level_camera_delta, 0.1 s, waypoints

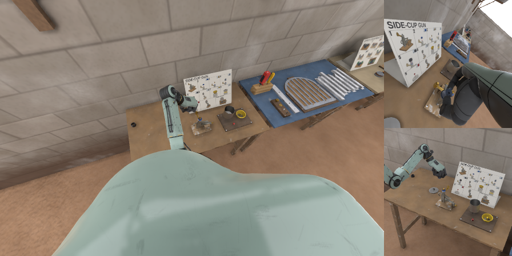R -18 720 552, -1 100 1, 94 0 35, 8, tips 23 36 128, 24 73 131, 8 55 75, -13 52 67. Base. Camera 952, 0 87 49, 100 0 0

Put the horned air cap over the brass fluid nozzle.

R560515474499520499492t499503499i501495498m500500500r500499500 B499500500
